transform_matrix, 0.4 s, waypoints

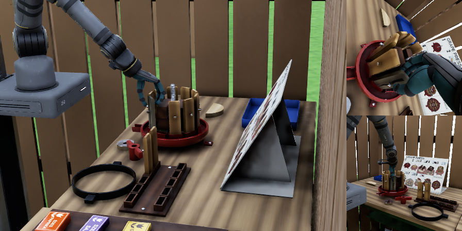R 481 -26 153, 8 -11 -99, 81 59 0, 28, tips 13 19 104, 20 60 105, 5 60 105. Base. Camera 983 -1474 670, -27 90 -35, 96 27 -4
matrix: -0.582 0.809 0.082 0.481 0.801 0.587 -0.114 -0.026 -0.141 -0.001 -0.990 0.153; gripper: 0.028; thumb: 0.013 0.019 0.104; index: 0.020 0.060 0.105; middle: 0.005 0.060 0.105
base: 0.000 0.000 0.000

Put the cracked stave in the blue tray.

gripper: 0.018; thumb: 0.013 0.023 0.104; index: 0.020 0.055 0.105; middle: 0.005 0.053 0.105
